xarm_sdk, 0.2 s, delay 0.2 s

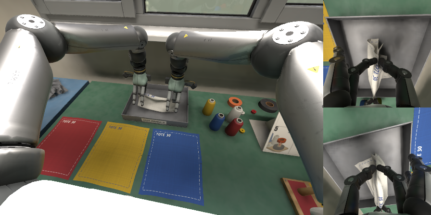R 611 18 908, 0 0 -100, -99 12 0, 0, tips 0 -11 145, 23 77 145, 0 6 147, -23 77 145. L 630 205 905, -1 0 -100, 100 -9 -1, 0, tips 0 12 144, 23 -85 143, 0 -6 144, -23 -78 145. Base. Camera 134 14 1372, 65 11 -75, 16 -99 0
right.set_servo_cartesian([610.9, 17.8, 907.7, 179.9, -0.2, -97.1])
right.set_gripper_position(0)
right.move_thumb(0.0, -10.9, 145.1)
right.move_index(23.0, 77.5, 145.0)
right.move_middle(0.0, 5.7, 147.1)
right.move_ring(-23.0, 77.2, 144.9)
left.set_servo_cartesian([630.1, 205.3, 905.2, -179.3, -0.1, 85.1])
left.set_gripper_position(0)
left.move_thumb(0.0, 11.6, 143.6)
left.move_index(23.0, -84.5, 142.8)
left.move_middle(0.0, -6.1, 144.1)
left.move_ring(-23.0, -78.0, 145.1)
base.move(0.0, 0.0, 0.0)

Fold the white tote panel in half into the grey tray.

right.set_servo_cartesian([597.5, 21.1, 930.5, 180.0, -0.3, -92.4])
right.move_thumb(0.0, 12.8, 132.3)
right.move_index(23.0, 77.5, 144.9)
right.move_middle(0.0, -29.9, 123.3)
right.move_ring(-23.0, 77.3, 144.8)
left.set_servo_cartesian([603.5, 210.1, 927.3, -178.9, 0.0, 88.8])
left.move_thumb(0.0, -8.1, 133.7)
left.move_index(23.0, -89.4, 139.4)
left.move_middle(0.0, 21.8, 126.5)
left.move_ring(-23.0, -77.8, 145.6)
base.move(0.1, 0.1, 0.0)
